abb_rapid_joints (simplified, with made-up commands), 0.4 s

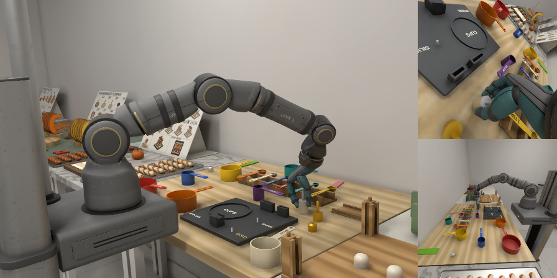R joints 27 64 6 55 16 71 -120, 539 -163 31, 0 -26 -97, 0 97 -26, 23, tips 12 20 105, 18 56 106, 3 56 105. Torso joints 593. Base. Camera -338 -915 444, 59 78 -19, 79 -61 -6
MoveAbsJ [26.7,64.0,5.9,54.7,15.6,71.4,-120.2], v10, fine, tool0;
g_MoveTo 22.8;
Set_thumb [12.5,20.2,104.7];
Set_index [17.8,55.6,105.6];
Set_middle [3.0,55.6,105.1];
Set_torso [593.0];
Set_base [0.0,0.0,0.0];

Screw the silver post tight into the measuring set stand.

g_MoveTo 5.9;
Set_thumb [13.4,27.5,102.8];
Set_index [17.9,51.4,104.4];
Set_middle [3.3,52.8,104.8];
